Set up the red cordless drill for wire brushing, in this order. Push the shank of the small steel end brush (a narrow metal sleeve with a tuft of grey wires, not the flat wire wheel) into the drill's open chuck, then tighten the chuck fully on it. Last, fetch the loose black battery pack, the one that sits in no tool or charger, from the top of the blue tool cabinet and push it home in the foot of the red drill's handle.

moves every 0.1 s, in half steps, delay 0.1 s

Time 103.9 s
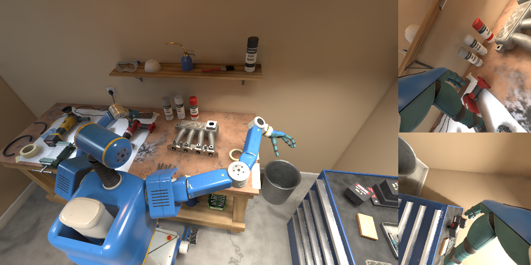C544 R612713423538562431588500548096t515488623i521604625m504606625e541689368 L382707495481597513467506406084t515503625i521404625m504403625e321710448

B497433497
B498436497
B498441498
B498445498
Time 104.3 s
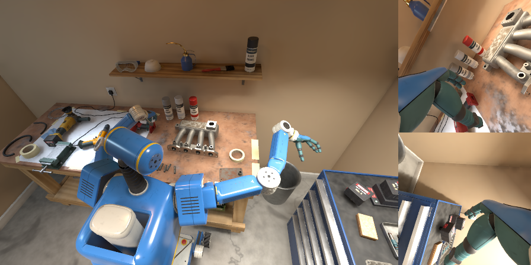C544 R641714414537562431588500547096t515488623i521604625m504606625e568688360 L411707488481597513466506406084t515503625i521404625m504403625e348710442

B498452498
B498460498
B499467498
B499475499
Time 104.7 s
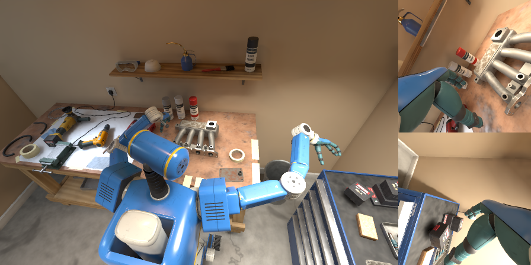C544 R661714407537562431588500547096t515488623i521604625m504606625e586688354 L432707483481597513465506406084t515503625i521404625m504403625e366710437

B499484499
B499492499
hold
hold
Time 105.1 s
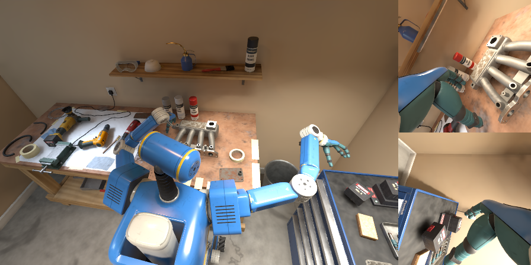C544 R667714405536562431588500547096t515488623i521604625m504606625e590688353 L438707481481597514465506406084t515503625i521404625m504403625e370710436

hold
hold
hold
R502500496
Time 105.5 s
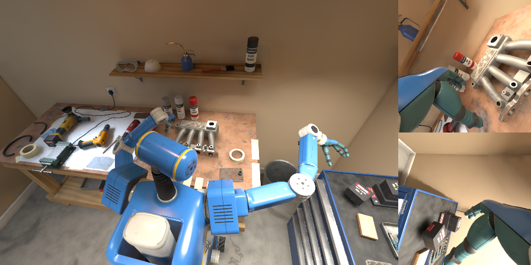C544 R666713406537562431588500547096t515488623i521604625m504606625e590688353 L436708481481597513465506406084t515503625i521404625m504403625e371710436

hold
hold
L495498499
hold
